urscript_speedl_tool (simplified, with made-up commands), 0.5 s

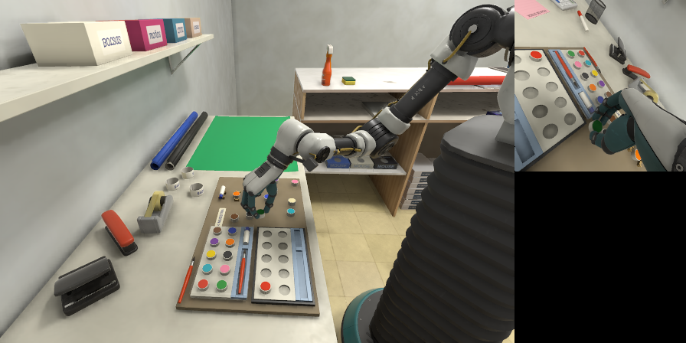R 3 457 542, 0 100 0, -90 0 -43, 16, tips 15 29 124, 24 61 125, 6 61 125, -10 40 60, -21 40 55. Base. Camera 1374, -1 52 85, 100 1 0

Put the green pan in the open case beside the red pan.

speedl(in_tool([0.255, 0.062, 0.002, 0.00, 0.00, -0.55]), a=5)
rq_move(251)
set_thumb([0.000, 0.000, 0.000])
set_index([0.000, 0.000, 0.000])
set_middle([0.000, 0.002, 0.001])
set_ring([0.000, 0.001, -0.002])
set_little([-0.001, 0.001, -0.004])
set_base([0.000, 0.000, 0.000])
